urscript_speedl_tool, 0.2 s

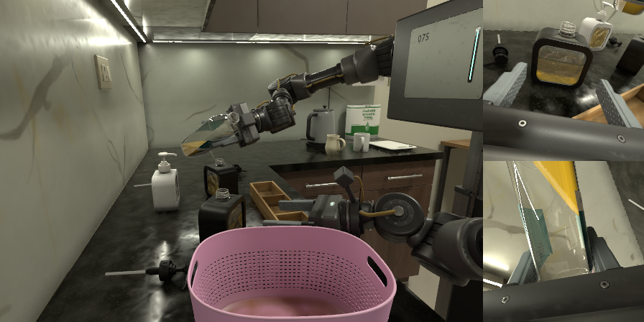R -82 103 705, -87 16 -47, 34 88 -33, 54. L 67 241 504, -90 14 41, 41 0 91, 90. Camera 331, -1 25 97, 100 3 0

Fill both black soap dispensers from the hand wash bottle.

speedl(in_tool([0.099, -0.129, -0.108, -0.23, -0.16, 0.51]), a=5) # right
rq_move(154) # right
speedl(in_tool([0.030, 0.028, 0.017, -0.07, -0.08, -0.04]), a=5) # left
rq_move(46) # left
